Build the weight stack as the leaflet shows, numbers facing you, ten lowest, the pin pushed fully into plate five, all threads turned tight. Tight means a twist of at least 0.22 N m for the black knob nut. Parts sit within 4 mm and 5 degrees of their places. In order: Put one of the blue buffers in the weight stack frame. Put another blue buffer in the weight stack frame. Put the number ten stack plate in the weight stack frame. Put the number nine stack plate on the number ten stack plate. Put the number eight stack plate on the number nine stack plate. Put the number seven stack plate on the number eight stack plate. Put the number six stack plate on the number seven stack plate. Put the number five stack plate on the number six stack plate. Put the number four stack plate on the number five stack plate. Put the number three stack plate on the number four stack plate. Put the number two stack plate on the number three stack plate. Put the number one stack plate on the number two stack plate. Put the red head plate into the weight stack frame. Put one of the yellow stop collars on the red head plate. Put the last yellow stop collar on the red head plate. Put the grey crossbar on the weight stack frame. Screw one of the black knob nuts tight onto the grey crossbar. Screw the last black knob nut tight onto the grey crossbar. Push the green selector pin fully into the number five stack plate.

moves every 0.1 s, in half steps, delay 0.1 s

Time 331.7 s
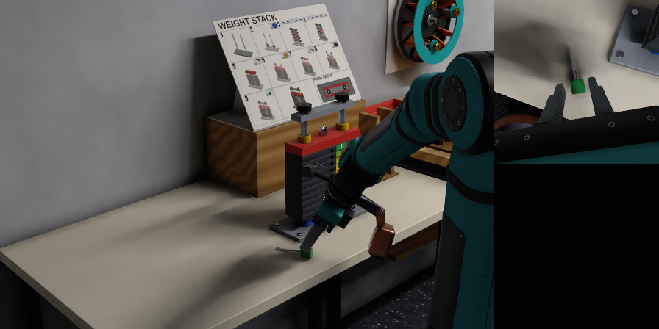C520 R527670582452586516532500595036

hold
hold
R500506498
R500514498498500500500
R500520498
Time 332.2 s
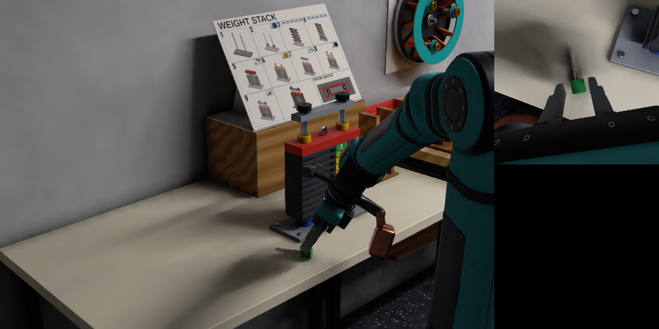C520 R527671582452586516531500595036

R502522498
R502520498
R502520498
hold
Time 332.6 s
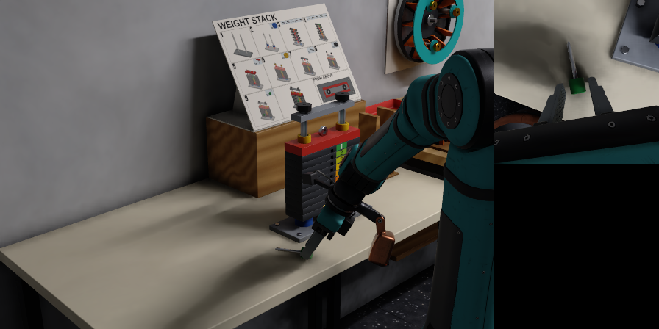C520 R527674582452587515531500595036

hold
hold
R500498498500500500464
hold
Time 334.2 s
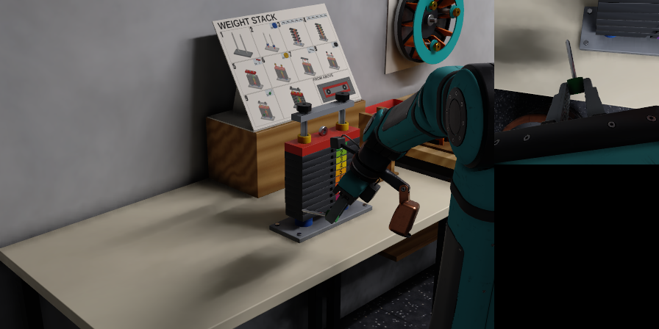C520 R544654586457587525553501585022

R593460588502542500500
R562486608500536498500
R526506604500526498500
R503512582500516498500
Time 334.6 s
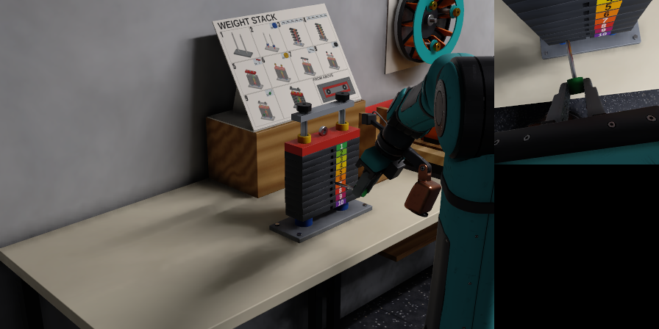C520 R558647602465587535571501570022

R493508546
hold
hold
R500498498
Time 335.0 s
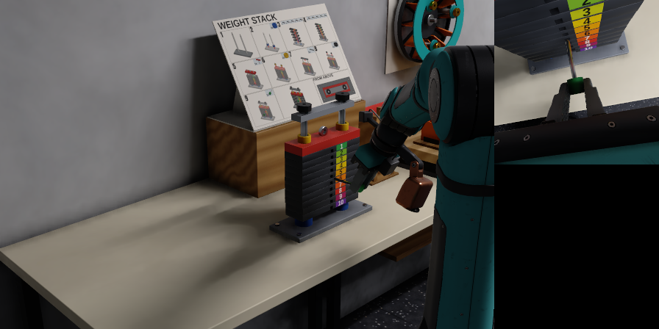C520 R558649610467587537575500567022

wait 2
R496498502
R494496506
R492496508
R491496510
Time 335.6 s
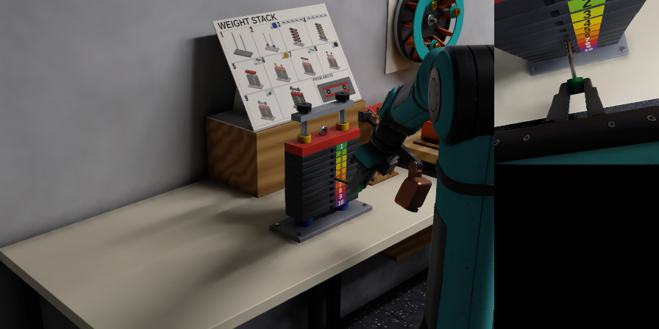C520 R557649611467587537575500567022

R489496509
R489498509
R490498507
R494498506
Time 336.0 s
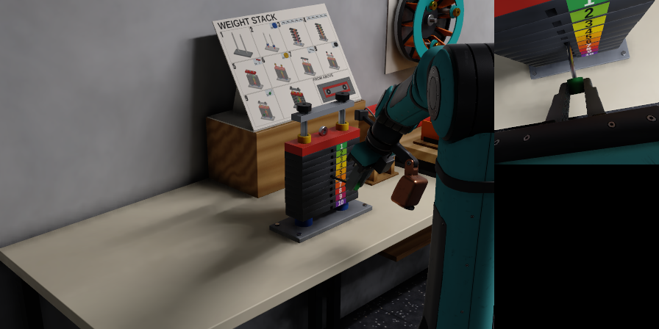C520 R556649613467587537574500567022

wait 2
R500498498
hold
R500498498500502500500
R492498508
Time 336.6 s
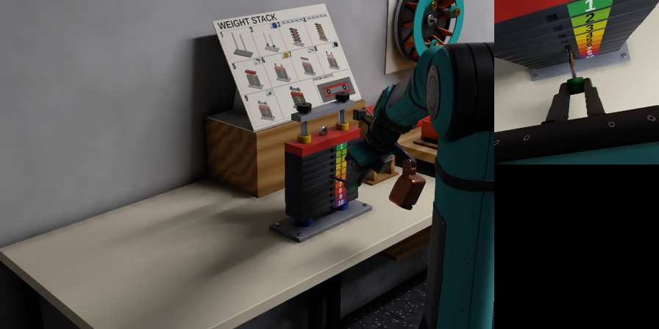C520 R555649613467587537574500567022

R481498519
R472498530
R468498536
R470498532
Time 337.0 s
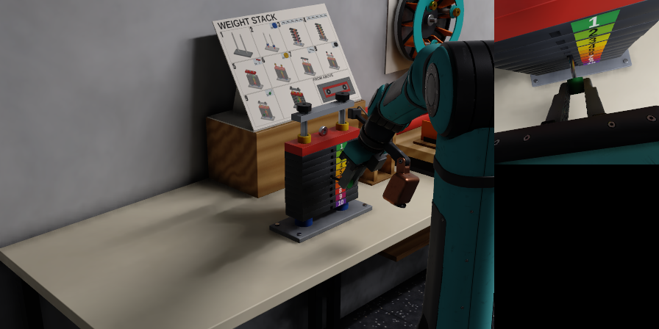C520 R552649617467587537575500566022

R474498529
R481498521
R485498517
R491498510
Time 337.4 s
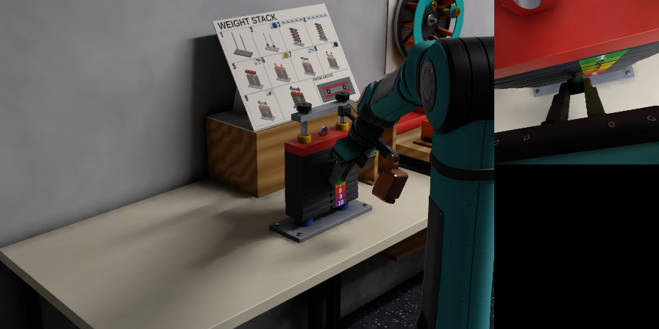C520 R547649622467587537575500566022

R496498504
hold
hold
R500498500502500500516
hold
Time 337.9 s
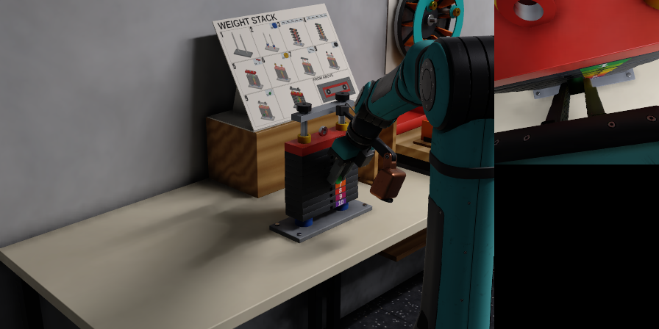C520 R547649623467587536575500567022

hold
hold
hold
R500496496
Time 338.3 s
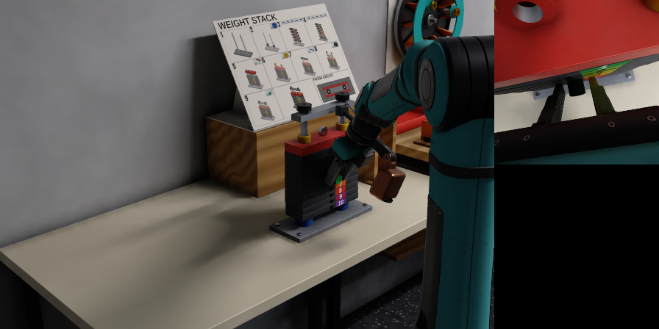C520 R547649623467587537574500567038

hold
R500496494
hold
hold
hold
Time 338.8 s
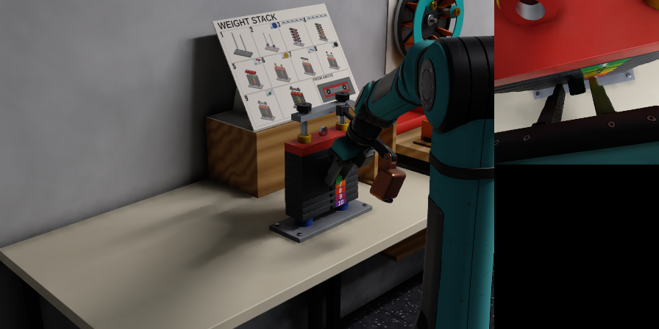C520 R547649622467587537575500567038

hold
R515496479
R532494460
R552478439
R558462429
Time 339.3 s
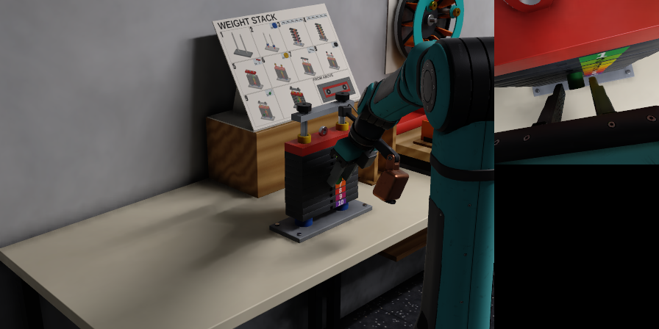C520 R549649620467587537575500567038

R556456433
R545460447
R528474468
hold
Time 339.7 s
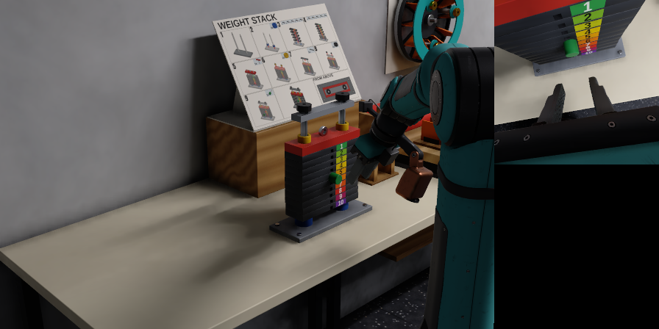C520 R558643609467587537575500567038

hold
hold
hold
hold
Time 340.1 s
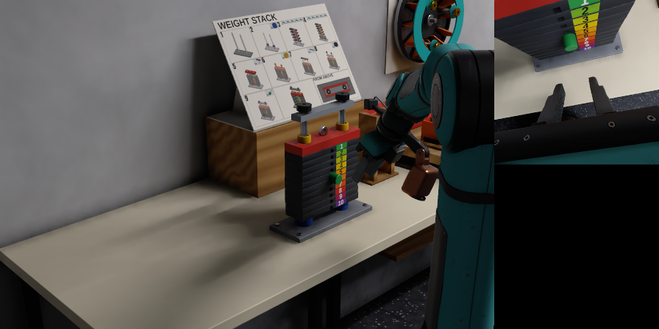C520 R560641607467587537575500567038

hold
hold
hold
hold
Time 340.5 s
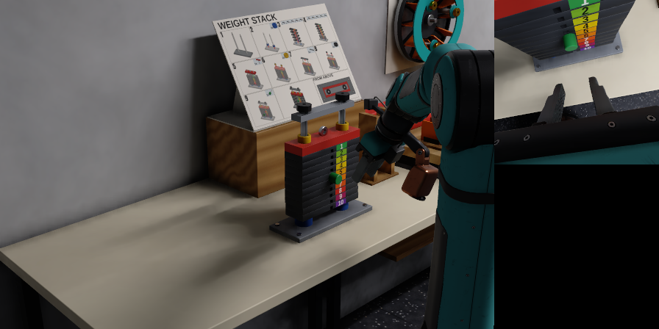C520 R560641607467587537575500567038

R500498498
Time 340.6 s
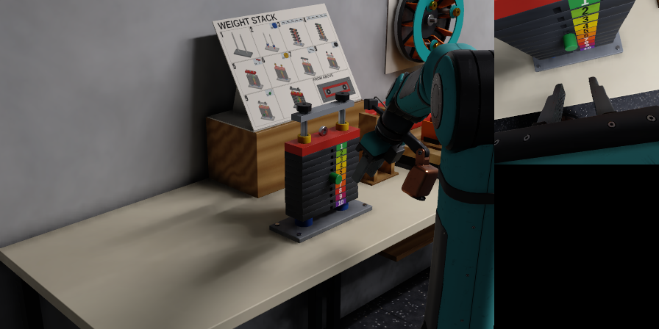C520 R560641607467587537575500567038

done
